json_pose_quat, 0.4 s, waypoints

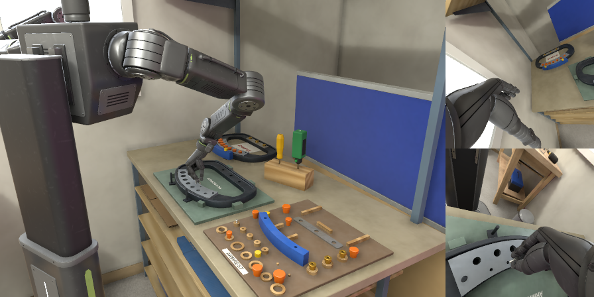R 415 -77 73, 8 -20 -98, -37 90 -22, 2, tips 12 30 105, 20 44 106, 5 46 105, -8 34 54, -17 33 49. L 383 401 488, 1 0 -100, -100 0 -1, 81, tips 13 10 103, 18 -89 104, 3 -90 105, -11 -90 102, -24 -88 86. Base. Camera -530 -805 609, 79 52 -33, 54 -84 -2
{"right": {"position": [0.415, -0.077, 0.073], "rotation": [0.023, -0.192, 0.975, -0.106], "gripper": 0.002, "thumb": [0.012, 0.030, 0.105], "index": [0.020, 0.044, 0.106], "middle": [0.005, 0.046, 0.105], "ring": [-0.008, 0.034, 0.054], "little": [-0.017, 0.033, 0.049]}, "left": {"position": [0.383, 0.401, 0.488], "rotation": [0.001, -0.707, 0.707, -0.003], "gripper": 0.081, "thumb": [0.013, 0.010, 0.103], "index": [0.018, -0.089, 0.104], "middle": [0.003, -0.090, 0.105], "ring": [-0.011, -0.090, 0.102], "little": [-0.024, -0.088, 0.086]}, "base": [0.000, 0.000, 0.000]}

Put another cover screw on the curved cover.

{"right": {"position": [0.415, -0.079, 0.065], "rotation": [0.019, -0.192, 0.976, -0.098], "gripper": 0.000, "thumb": [0.013, 0.034, 0.104], "index": [0.020, 0.044, 0.105], "middle": [0.005, 0.045, 0.104], "ring": [-0.008, 0.034, 0.053]}, "left": {"position": [0.383, 0.402, 0.488]}}
